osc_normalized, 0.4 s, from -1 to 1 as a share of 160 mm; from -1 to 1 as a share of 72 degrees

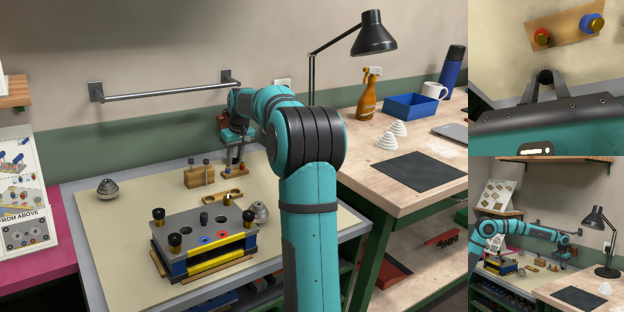R 701 -529 25, 13 -5 -99, 35 94 0, 29. Camera 8 333 601, 56 -69 -45, -77 -64 4

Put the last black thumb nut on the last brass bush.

[-0.003, 0.001, 0.046, 0.000, 0.000, 0.000, 0.99]
